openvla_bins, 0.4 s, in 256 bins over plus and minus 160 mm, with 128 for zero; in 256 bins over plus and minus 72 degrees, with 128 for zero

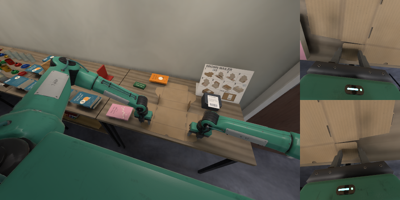R 281 229 703, -8 62 78, 96 27 -11, 50. L -35 155 767, 7 65 76, 96 17 -24, 51. Base. Camera 712, 0 -64 -77

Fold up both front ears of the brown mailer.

116 105 105 134 113 141 114 139 110 101 122 143 116 116 128 128 128
